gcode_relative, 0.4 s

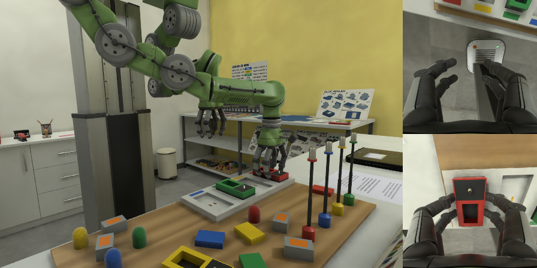R 435 215 797, 0 0 -100, -22 -98 0, 48, tips 18 -31 146, 18 33 146, -18 33 146, -18 -31 146. L 221 181 916, 0 0 -100, -4 -100 0, 49, tips 18 33 147, 18 -32 147, -18 -32 147, -18 32 147. Base. Camera 717 -518 1057, -61 78 -17, 79 61 -3

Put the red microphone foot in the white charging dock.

T1 G91 G1 X-0.3 Y-0.1 Z1.0 A0.0 B0.0 C0.0 S49.8
T1 M100 (thumb) 0.0 -22.7 6.5
T1 M100 (index) 0.0 31.7 9.9
T1 M100 (middle) 0.0 32.8 10.1
T1 M100 (ring) 0.0 -30.3 9.6
T2 G91 G1 X0.0 Y0.0 Z0.0 A0.0 B0.0 C0.0 S49.6
